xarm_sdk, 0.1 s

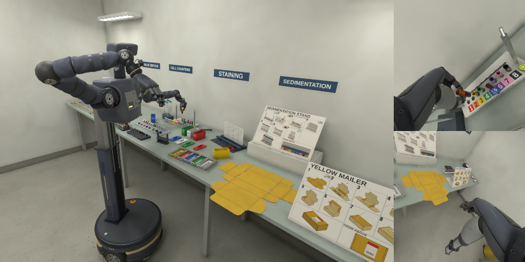R 425 -331 533, 0 0 -100, 100 0 0, 96, tips 15 -12 123, 21 106 124, 4 106 125, -13 107 122, -28 104 102. L 175 865 160, -19 11 -98, -52 -85 0, 4, tips 14 -32 124, 16 -58 125, 7 -45 63, -10 -43 56, -22 -42 51. Base. Camera 887 -1238 777, -24 90 -36, 96 26 2
right.set_servo_cartesian([424.5, -330.5, 533.4, -180.0, 0.0, 90.0])
right.set_gripper_position(850)
right.move_thumb(14.9, -12.0, 123.1)
right.move_index(21.1, 105.6, 124.2)
right.move_middle(4.0, 106.3, 125.3)
right.move_ring(-12.5, 106.7, 121.6)
right.move_little(-28.1, 104.4, 102.2)
left.set_servo_cartesian([174.9, 864.6, 159.6, 179.8, 12.6, -31.7])
left.set_gripper_position(38)
left.move_thumb(14.2, -32.1, 124.5)
left.move_index(15.8, -57.8, 125.4)
left.move_middle(6.7, -45.1, 62.6)
left.move_ring(-10.3, -42.9, 55.9)
left.move_little(-22.1, -42.0, 50.5)
base.move(0.0, 0.0, 0.0)

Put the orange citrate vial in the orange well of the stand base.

right.set_servo_cartesian([424.5, -330.6, 533.4, -180.0, 0.0, 90.0])
left.set_servo_cartesian([154.5, 892.5, 125.7, 180.0, 13.1, -28.5])
left.set_gripper_position(0)
left.move_thumb(15.2, -43.2, 121.5)
left.move_index(17.2, -46.1, 121.5)
left.move_middle(6.7, -45.2, 62.6)
left.move_ring(-10.7, -42.4, 55.7)
left.move_little(-21.4, -41.1, 51.0)
